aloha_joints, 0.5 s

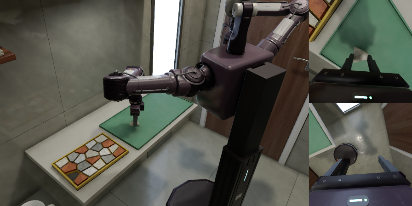R joints 8 133 6 123 -75 43 128, 354 -365 313, 0 0 -100, 0 -100 0, 110. L joints 113 77 -129 126 -73 -6 12, 348 319 64, 0 0 -100, 83 -56 0, 43. Torso joints 751. Base. Camera -572 862 908, 67 -48 -56, -56 -82 3
[1.967, 1.338, -2.253, 2.191, -1.273, -0.099, 0.210, 0.39, 0.133, 2.320, 0.101, 2.139, -1.305, 0.748, 2.233, 1.00, 0.751, 0.000, 0.000, 0.000]

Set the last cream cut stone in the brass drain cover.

[1.748, 1.782, -1.964, 2.042, -1.393, -0.136, -0.588, 0.31, 0.124, 2.314, 0.099, 2.143, -1.297, 0.735, 2.240, 1.00, 0.756, 0.000, 0.000, 0.000]
